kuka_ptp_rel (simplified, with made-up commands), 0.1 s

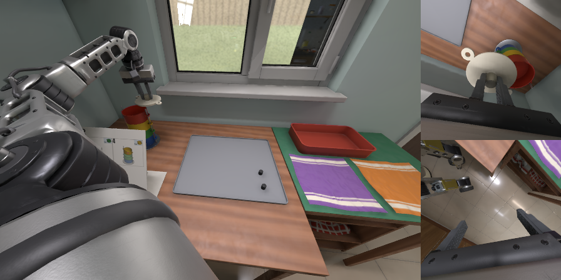R joints 137 62 -122 127 -68 86 -31, 330 -240 1075, 0 0 -100, 100 0 0, 110. L joints 103 95 -84 75 78 -98 29, 321 669 1073, 13 16 -98, -78 62 -1, 22. Torso joints 435. Base. Head 45 40. Camera 100 60 1318, 54 54 -64, 71 -71 0

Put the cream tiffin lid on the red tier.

R: PTP_REL {A1 0.04, A2 -0.04, A3 0.03, A4 -0.06, A5 0.07, A6 0.04, A7 -0.02}
L: PTP_REL {A1 -0.45, A2 0.00, A3 0.84, A4 -3.14, A5 -1.36, A6 -0.05, A7 0.35}
L: GRIP(0.2)
